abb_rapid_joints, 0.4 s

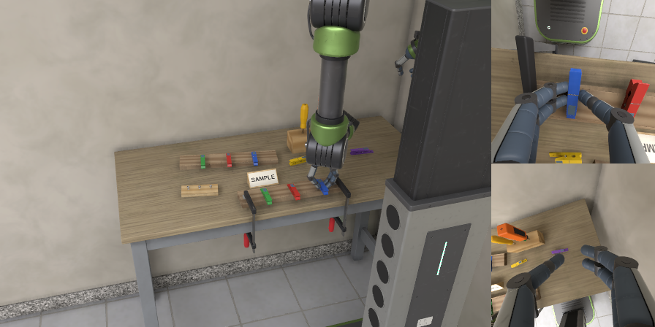R joints 20 -2 130 48 -99 92, 508 -272 361, 50 -5 -87, -21 -98 -6, 25, tips 0 -22 145, 12 20 146, -12 21 146. L joints -34 -6 86 -31 -102 -57, 353 95 47, 0 -5 -100, 1 100 -5, 11, tips 0 15 145, 12 -14 146, -12 -14 147. Torso joints 824. Base. Camera -956 724 1038, 82 -22 -53, -27 -96 -1
T_ROB_R: MoveAbsJ [19.9,-1.7,129.7,47.6,-99.4,92.4], vmax, fine, tool0;
T_ROB_R: g_MoveTo 24.8;
T_ROB_R: Set_thumb [0.0,-21.7,145.3];
T_ROB_R: Set_index [11.5,19.9,146.0];
T_ROB_R: Set_middle [-11.5,20.5,146.4];
T_ROB_L: MoveAbsJ [-34.5,-6.1,86.4,-30.8,-101.6,-56.7], vmax, fine, tool0;
T_ROB_L: g_MoveTo 11.2;
T_ROB_L: Set_thumb [0.0,14.6,144.9];
T_ROB_L: Set_index [11.5,-13.6,146.4];
T_ROB_L: Set_middle [-11.5,-13.7,146.5];
Set_torso [823.6];
Set_base [0.0,0.0,0.0];

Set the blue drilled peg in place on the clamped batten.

T_ROB_R: g_MoveTo 24.9;
T_ROB_R: Set_thumb [0.0,-21.7,145.2];
T_ROB_R: Set_index [11.5,19.3,146.0];
T_ROB_R: Set_middle [-11.5,20.1,146.4];
T_ROB_L: MoveAbsJ [-34.3,-5.8,84.8,-30.7,-100.3,-56.0], vmax, fine, tool0;
T_ROB_L: g_MoveTo 0.0;
T_ROB_L: Set_thumb [0.0,4.8,141.4];
T_ROB_L: Set_index [11.5,-5.7,143.3];
T_ROB_L: Set_middle [-11.5,-6.1,143.5];
